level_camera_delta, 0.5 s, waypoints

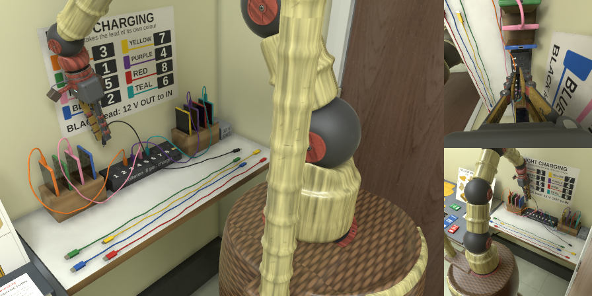R -329 506 939, 13 98 15, -72 -1 69, 9. Base. Camera 695, 0 51 86, 100 0 0

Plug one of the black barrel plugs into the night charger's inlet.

R631501655506500499496 B500500500
